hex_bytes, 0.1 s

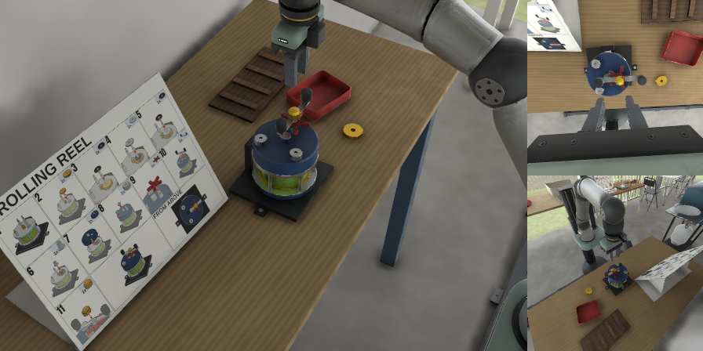R 63 774 967, 1 100 0, 48 0 88, 33. Camera 1056, 0 74 68, 100 -1 0

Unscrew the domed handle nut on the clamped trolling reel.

80F7FC8298057F88DAB42
